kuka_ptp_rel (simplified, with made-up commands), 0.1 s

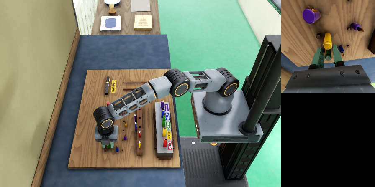R joints -26 60 44 0 75 118, 621 276 54, 0 1 -100, -100 4 0, 27. Torso joints 500. Base. Camera 466 934 1088, 0 -68 -73, -100 0 -1

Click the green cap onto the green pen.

PTP_REL {A1 -0.02, A2 0.07, A3 -0.06, A4 -0.01, A5 -0.02, A6 0.00}
GRIP(0.4)
